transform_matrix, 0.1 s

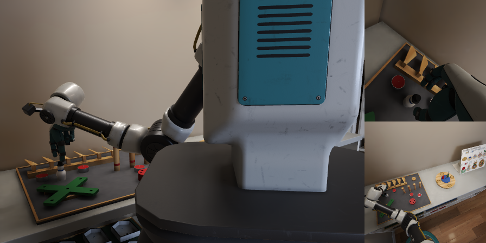R 543 -447 910, 0 0 -100, 64 -77 0, 44, tips 15 17 124, 24 76 126, 6 77 125, -10 40 66, -21 39 60. Base. Camera 67 420 1205, 9 -98 -20, -100 -9 0
matrix: 0.766 0.642 0.001 0.543 0.642 -0.766 0.001 -0.447 0.002 -0.001 -1.000 0.910; gripper: 0.044; thumb: 0.015 0.017 0.124; index: 0.024 0.076 0.126; middle: 0.006 0.077 0.125; ring: -0.010 0.040 0.066; little: -0.021 0.039 0.060
base: 0.000 0.000 0.000

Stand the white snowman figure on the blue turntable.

matrix: 0.765 0.644 0.001 0.544 0.644 -0.765 0.001 -0.446 0.002 0.000 -1.000 0.904
